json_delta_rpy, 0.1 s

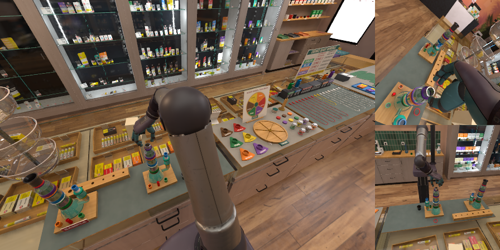R 532 104 340, 0 0 -100, 0 100 0, 37, tips 15 21 125, 24 73 125, 6 72 125, -10 41 65, -22 39 59. Base. Camera 19 120 866, 68 -31 -66, -41 -91 0

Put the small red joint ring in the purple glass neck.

{}
